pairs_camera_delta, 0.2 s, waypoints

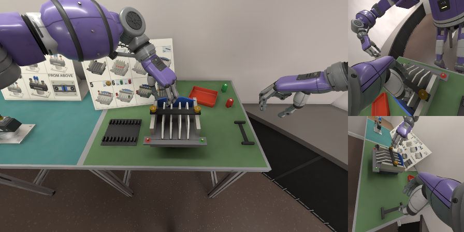R 311 -20 417, 0 64 76, -76 -50 42, 35, tips 15 21 125, 24 72 125, 6 72 125, -10 40 66. L -40 -58 460, -1 64 77, -85 -41 33, 32, tips 15 -24 124, 24 -71 125, 6 -71 125, -10 -40 66. Base. Head 0 50. Camera 503, 0 -64 -76

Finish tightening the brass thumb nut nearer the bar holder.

R: position x=+0 y=+0 z=+0 grip=+1 thumb thumb_x=+0 thumb_y=+0 thumb_z=+0 ring ring_x=+0 ring_y=+0 ring_z=+0 | L: position x=+30 y=-1 z=-3 rotation rx=+0.0 ry=-12.3 rz=-15.5 grip=+1 thumb thumb_x=+0 thumb_y=+1 thumb_z=+0 index index_x=+0 index_y=+0 index_z=+0 middle middle_x=+0 middle_y=+0 middle_z=+0 ring ring_x=+0 ring_y=+0 ring_z=+0 | base forward=+0 left=+0 turn_left=+0.0
